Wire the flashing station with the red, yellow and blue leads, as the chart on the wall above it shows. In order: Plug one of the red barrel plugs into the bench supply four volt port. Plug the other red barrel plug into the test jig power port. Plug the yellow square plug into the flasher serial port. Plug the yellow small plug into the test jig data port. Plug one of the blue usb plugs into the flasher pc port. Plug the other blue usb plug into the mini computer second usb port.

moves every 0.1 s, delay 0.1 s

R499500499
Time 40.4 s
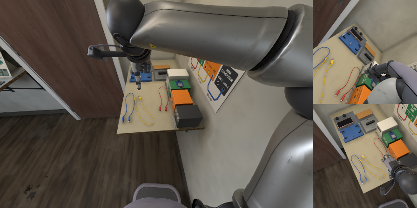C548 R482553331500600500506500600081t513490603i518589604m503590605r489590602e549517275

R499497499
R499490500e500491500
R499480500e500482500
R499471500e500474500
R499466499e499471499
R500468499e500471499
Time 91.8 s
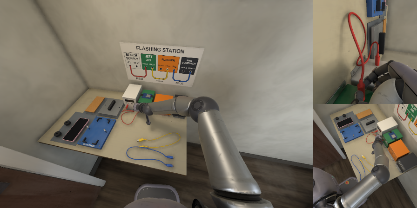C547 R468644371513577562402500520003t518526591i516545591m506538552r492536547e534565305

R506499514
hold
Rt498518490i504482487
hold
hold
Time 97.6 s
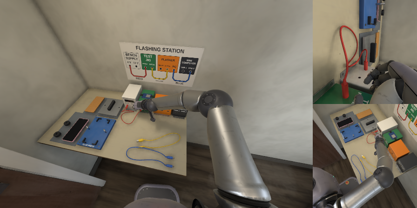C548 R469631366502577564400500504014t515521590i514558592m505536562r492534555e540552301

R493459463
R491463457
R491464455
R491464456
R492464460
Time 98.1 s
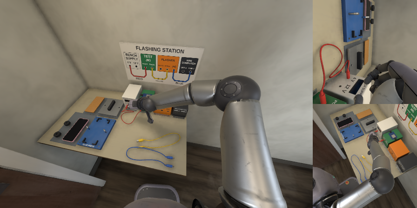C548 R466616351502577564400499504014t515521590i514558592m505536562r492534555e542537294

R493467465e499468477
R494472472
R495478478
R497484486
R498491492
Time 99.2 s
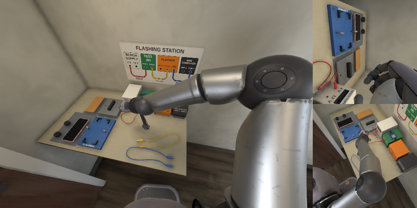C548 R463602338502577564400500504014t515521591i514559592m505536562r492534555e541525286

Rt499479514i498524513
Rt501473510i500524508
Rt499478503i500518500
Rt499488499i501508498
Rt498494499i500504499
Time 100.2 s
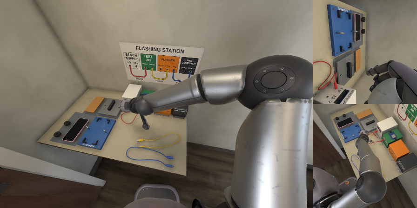C548 R464603338503577563400500505061t513489603i513589604m505536562r492534555e542525286

R516519493492510503500e502500500
R523525490488514504500e502499498
R528530487486518506500e503500499
R532534484484521508500e505500499
R535535481482524509500e505500500
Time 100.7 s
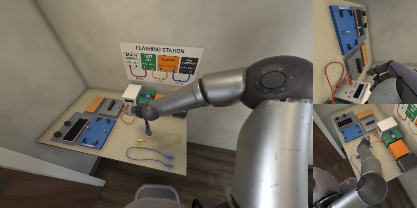C548 R473613334508586550403495524061t513489603i513589604m505536562r492534555e543526286

R536535478481525511500e505500500
R535533475480526511500e506500499
R533531473481526512500e505500499
R530527472481525512500e505500499
R526523473483523512500e504500499
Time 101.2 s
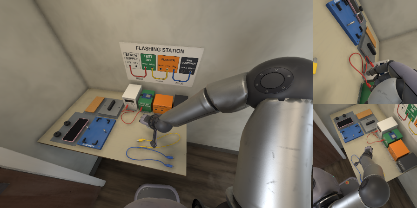C548 R486626323506597524418491556061t513489603i513589604m505536562r492534555e546526286

R521518476485520511500e504500499
R517514480488516509500e503500499
R512509484490512507500e502500499
R507506489494508505500e501499500
hold
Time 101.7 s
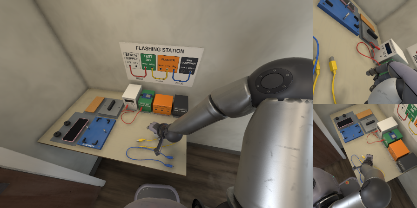C548 R493632315497600507433493574061t513489603i513589604m505536562r492534555e547526286

hold
hold
hold
R496499505497503503500t500504501i500498500
R493499510495505507500t500515501i500490501
R489499513492508511500t500516501i500487501
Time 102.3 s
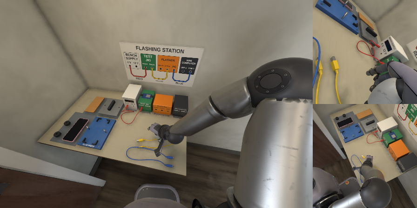C548 R492633315495600505435493576058t513491604i513587604m505536562r492534555e548527286

R488500513491509514500t500513500i500484501
R485499510491510515500t500512500i500486501
R484500506491511515500t500514500i500487500
R483501501491511515500t500508500i500488500
R484504498490511515500i500495500
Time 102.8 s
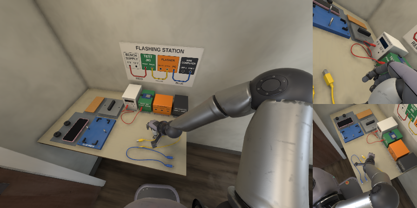C548 R487632319476597495447492584025t513513605i513566605m505536562r492534555e555535290

R488508497490511515500t500502500i500495500
R493513498490511515500t500502500
R496517498491511516500t500503500
R498520499491510516500i500496500
R498521499491510515500t500513498i501486497m500500498r500500499
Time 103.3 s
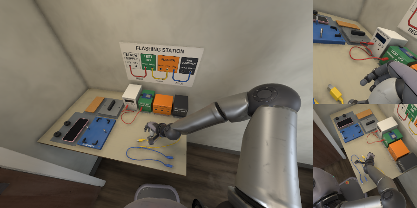C548 R482636318456589487462494592018t513517604i513560605m505536562r492534555e565550294

R498520499491510515500t500504499i500496499m500501500r500500501
R498520499491510514500t499500500i500503500m500500501
R498519499492509512500m500500501
R498514499494507509500
hold
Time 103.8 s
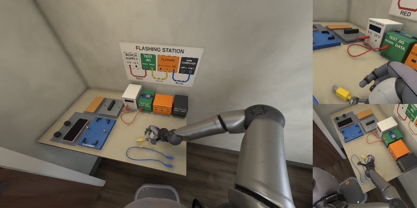C548 R481644318438577484475499597014t512520604i513558605m505537563r492534556e573567293

hold
hold
hold
R494501499
R489503497
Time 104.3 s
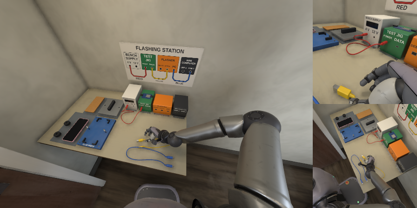C548 R481645318435574484477501597016t512519604i513559605m505537562r492534556e574570293

R484505496
R483506496501500500500
R485509496
R488511497
R493512498
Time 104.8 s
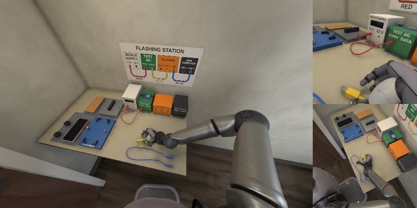C548 R475648316435574485477500597016t512519604i513559605m505537562r492534556e570573296

R496511499
R498508499
hold
hold
hold
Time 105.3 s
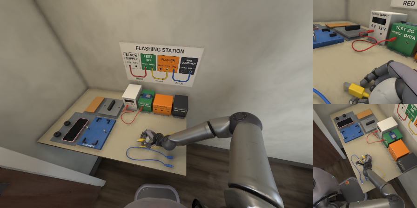C548 R474651316435574485477500597015t513519604i513559605m505537562r492534556e568576297

Rt500504500i499497500
Rt500505500i500496500
hold
Rt499504500i500495500
Rt499504500i500496500
Ri500496500
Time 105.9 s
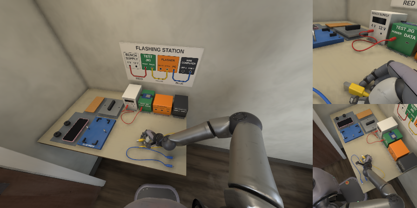C548 R474651316435574485477500597008t513524605i513554605m505536562r492534556e568576297

Rt499504500i500495500
Rt499505500i500495500
Ri500495500
Rt499502499i500498499
Rt499506498i501494498m500500499r500500499
Rt500510496i502490496m500500497r500500497
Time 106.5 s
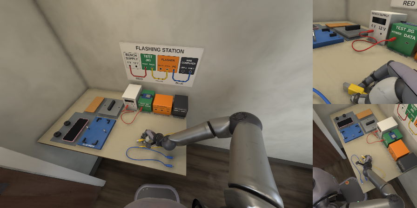C548 R474651316435574485477500597003t514527605i513550606m505536562r492534556e568576297

Rt500511496i502489496
Rt500510497i502491497m500500497
Rt499505498i500495498m500500497r500500498
Rt499505499r500500498
Rm500500497r500500498
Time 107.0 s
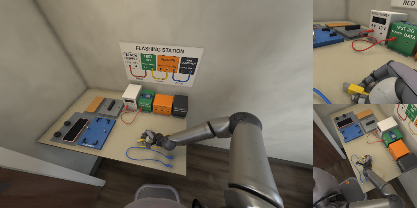C548 R474651316435574485477500597002t514528604i513549605m505537558r492534552e568576297

Ri501495499r500500498
R499500499
hold
hold
R499493499
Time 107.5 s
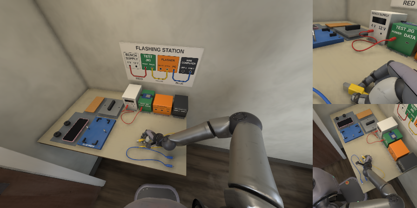C548 R474651316435574485477500597003t514528604i513550606m505537556r492534550e568576297

R499486499e503491499
R500479500498503503500
R502476502494507506500
R506478506489513511500
R510481511485517514500t502505499r500501499
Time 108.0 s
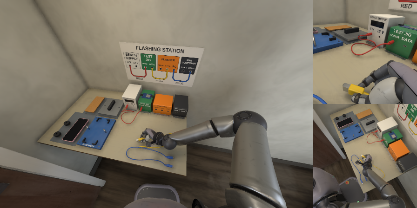C548 R475645317432572485481502598003t513528604i513550606m505537556r492534550e572573295

R513487515482521517500
R516491518481523519500
R517496519480524519500t501506498
R518498519480523519500t500505498
R518500519480523519500
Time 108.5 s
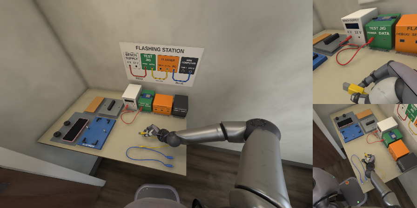C548 R480640323414550493507525597003t514528604i513550606m505537556r492535549e581579288

R518501519480523520500
R517502519480524520500
R518502518480524520500
R518501518480524519500t501506499i501493498
R518501517480524519500t501507498i501492497m500501499r500500499
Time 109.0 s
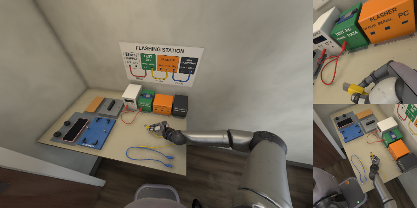C548 R487640331404526512524555580003t514528604i513550606m505537556r492535549e586587281

R518501517480524519500t501505499i501495498
R518501516480524519500t501506498i501494498
R518500516480523519500t501508498i501493498
R517500516480523519500t500507498i500494498
R517501516480523519500i501493497m500500499
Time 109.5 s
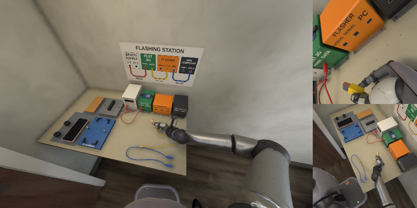C548 R494639339408507538528580552003t514528604i514549605m505538555r492535548e588591277

R517501516480524519500t500508498i501491497r500501499
R516502517480524519500t501510497i502490496m500500498
R514503518480524519500t501511497i502489497
R510504520481523519500i502489496
R507506520482521518500
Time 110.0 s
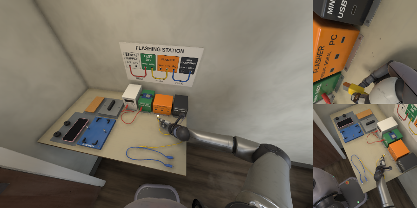C548 R502640347424499565516597520002t514528604i514549605m505538553r492536547e588594276

R504507520485518515500
R503507517488514511500t501510497i501491497e492508505
R501504512492509507500t501506498i501495498e494507503
R500502506t501505499i500496499m500500501e497504501
Rm500500502r500499501
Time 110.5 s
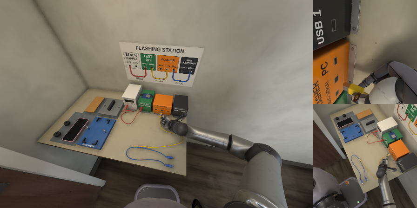C548 R504643354439500579501600501003t514528604i513549605m505538553r492536547e586597277

Rr500499502
Ri501494498
hold
hold
hold
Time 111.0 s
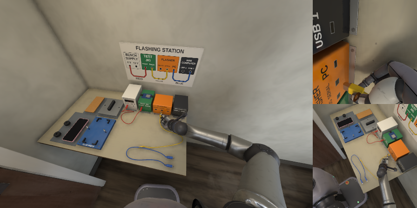C548 R504643354440500580500600500003t514528605i513550605m505538555r492535549e586597278

R500499502500500499500
R501499505500500498500
R502499507500500497500
R502499508500500496500
R501499507
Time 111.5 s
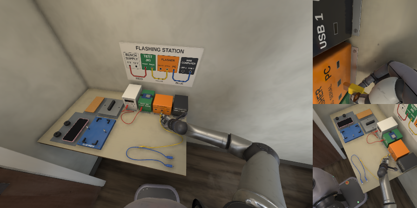C548 R505643356440501580502600500003t514528605i513550605m505538555r492535549e585596279

R500499507
R500500506
R500499505
R500499503
hold
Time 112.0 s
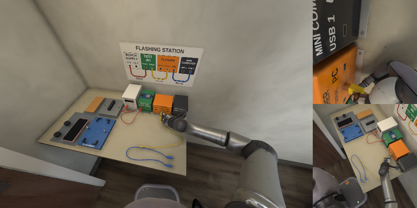C548 R505643358440503580504600500003t514528605i513550605m505538555r492535549e584595280

hold
R499500501t500508497i501492497m500499501
R498500502t501515494i502485494
Rt503523490i505477489
R499500503t504528486i506472485m500501499r500501499
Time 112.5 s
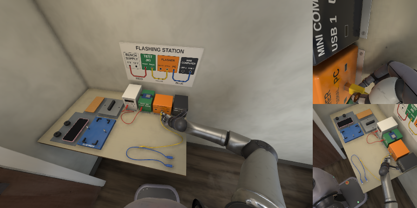C548 R505643359440503580504600500001t513529604i513549605m505537555r492535549e584595280

R500499504499500501500t504530485i506470483m500501498r500501498
R501498506498500503500
R501498509495500506500m500500498
R502497512493500509500t505529485i506470483
R502497513492500510500
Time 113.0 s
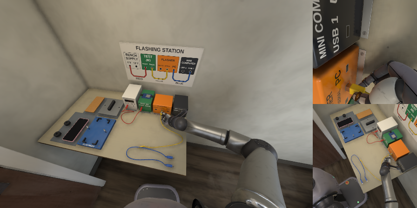C548 R505643360440503580500600497001t513530604i514549605m505538553r492536547e584593282

R503496515493501510500
R503496516495501508500
R503496516496501506500
R502497512498501504500
Rt507527485i507469482
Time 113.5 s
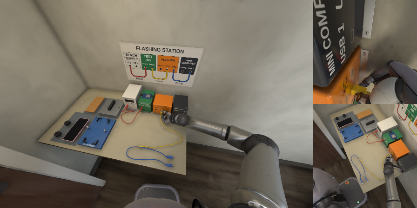C547 R506642363439503579489599488000t509532603i513550605m506538553r492536547e583589285

hold
hold
R501497510
hold
hold
R500499505503500497500
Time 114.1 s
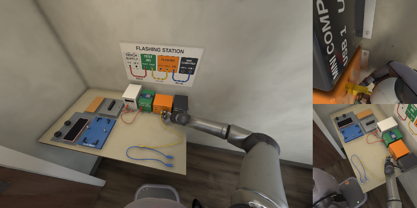C547 R506642364439503579487598487000t508533602i513551606m506538553r492536547e583589285

R498500502506500494500
R497501499508500491500
R497502496508501490500
R497501497506501492500
R498501498
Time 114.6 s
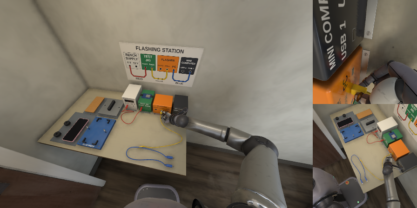C548 R506643362440503580497600494000t511531603i513550605m506538553r492536547e583593282

R498500499502500498500t505528485i507470483
hold
Rt503522490i505476488r500500499
Rt501515495i503483494m500501499
R499500499t501509497i502489496
Rt501504499i501496499m500499500
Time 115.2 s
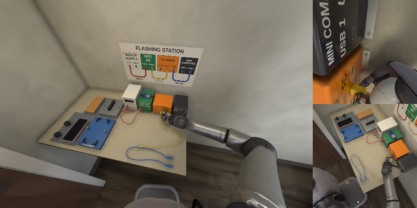C548 R506643362440502580499600496001t510530603i513550605m506538552r492536547e583593282

Rt501500500i500501500m500499501r500500501
Rt500499500i499502500
Rt500498499i499503499
Rt500497499i500504499
Rt501493500i500506500m500500503r500499503
Ri500504500m500499504r500499504
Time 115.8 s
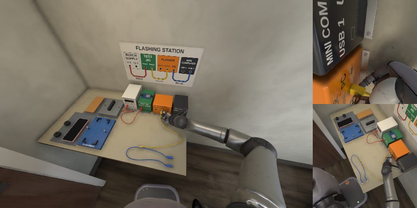C548 R506643361440502580499600496006t511527603i513554605m506537553r492536547e583593282

Rt501495501m500498506r500499504
Rt501498501m500499506r500499505
R500499499m500500505
R504498496r500499503
R510497491
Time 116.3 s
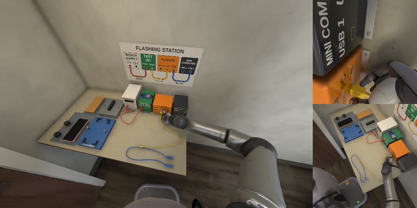C548 R506643361440502580499600496013t512521604i513557605m506536561r492534554e584593281

R518494484m500501501
R524490479501499499500r500500501
R524480480503496497500
R519471484505492494500
R507465488509486489500
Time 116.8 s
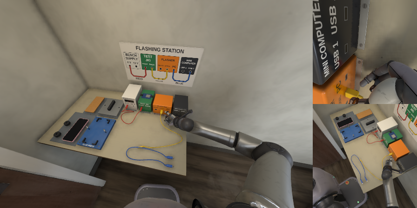C548 R514639355438502579501600498013t512521604i513557605m506537562r492534556e591588274

R494464489513481485500
R481470487515478481500
R472478484517476480500e498486506
R467486481517475479500e494491510
R464492479517475479500
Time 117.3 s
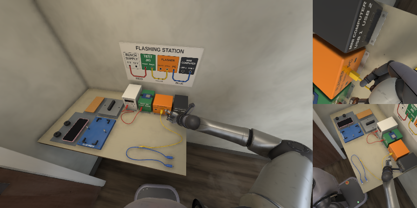C548 R509628350421505561520596518013t512521604i513557605m506537562r492534556e593580275

R463495478517475479500
R462497477517475479500
R462497477517475479500
R462498476517474479500
R463498476517474479500
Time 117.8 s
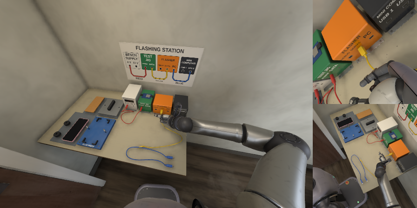C548 R494626340408519533535580549013t512521604i513557605m506537562r492534556e587576282

R463497475518474479500
R463497475517475479500
R463497474517475479500e474485522
R463498473517475479500
R463498472517475479500
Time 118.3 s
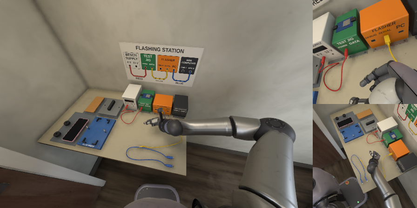C548 R480626330409541508532555577013t512521604i513557605m506537562r492534556e578570290

R463498472517475479500
R463499472518474479500
R463503472518475479500
R465508473517475479500
R473517479517475479500
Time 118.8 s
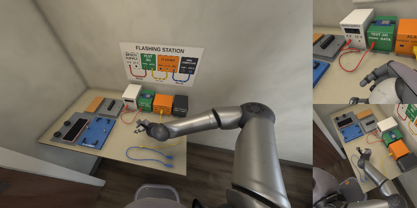C548 R466627318425566492514527595013t512521604i513557605m506537562r492534556e562561299

R482527485517475479500
R492533491517476480500
R498535494515477481500
R502530496513481484500e478502505
R502524496510485487500e484503504
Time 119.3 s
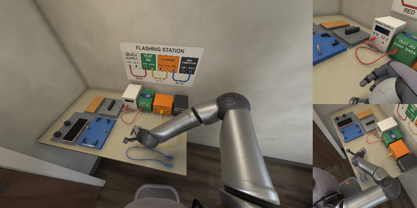C548 R462639313450586488486505599013t512521604i513557605m506537562r492534556e548558302

R502515497506491492500
hold
hold
hold
hold
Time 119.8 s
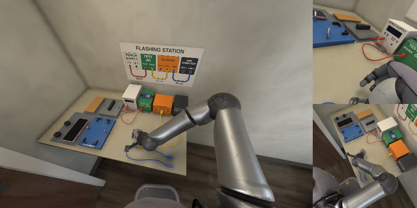C548 R463644313459591490476500597013t512521604i513557605m506537562r492534556e546560303

R500504501i500501500
R500509503t501507499i501495499r500500499
R500514503t500501500i500499500r500500499
R499516501t501509498i501492498m500500499
R500515495t500498501i499502501m500500501r500500501
R502512489i499502501r500500501
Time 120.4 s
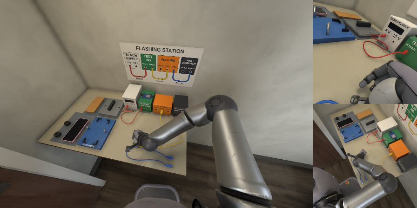C548 R463649313459591489476500597005t513527603i514553604m506537562r492534555e545564304

R504507481
R506504476
R507501475t500499500
R509500478
R512500486500500502500
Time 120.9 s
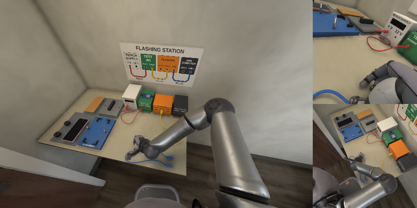C548 R465651305459591490476500597011t513523605i513557605m506537563r492534556e546566304

R515500494499500504500
R518501501498500509500
R519501505497500513500
R519502506496500516500
R517502505496500517500
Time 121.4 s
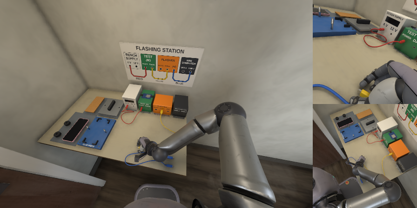C548 R471651305448585487476500597012t513522605i513557605m506537563r492534556e559571301

R514503504496500516500
R511503503497500513500
R507503501
hold
Rt499499500
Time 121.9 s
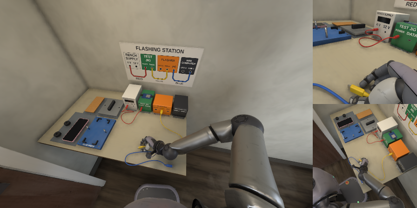C548 R475651306435575484476500597011t514523605i513557605m506537563r492534556e571578295

Rt498499500
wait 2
R500502501t498505500i500495500
Rt499505500
R500503502t499506500i500494500
R499503501t498506500i500493500
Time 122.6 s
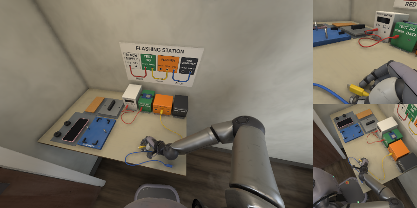C548 R475651306435574484476499597007t514525605i513554606m506537563r492534556e572579295

Rt498506500i500493500
Rt498506499i500493499
Rt499507500i501491499
Rt499506499
Rt499504498i501494498m500500499
